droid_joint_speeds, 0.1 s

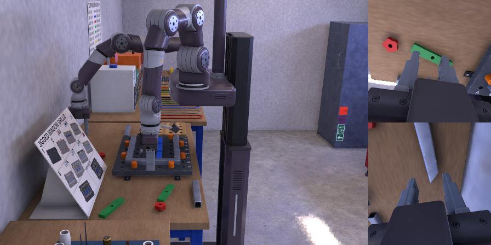R joints -14 87 -16 69 0 40 -83, 562 -58 89, -1 0 -100, 99 13 -1, 43. L joints 55 14 69 89 1 8 -55, 219 412 126, 0 0 -100, 1 -100 0, 35. Torso joints 871. Base. Camera 161 1751 692, -4 -96 -29, -100 4 2

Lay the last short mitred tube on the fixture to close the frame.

[-0.02, 0.18, 0.02, -0.23, 0.00, 0.03, 0.02, 0.55, 0.00, 0.00, 0.00, 0.00, 0.00, 0.00, -0.01, 0.63, -0.001, 0.000, 0.000, 0.00]
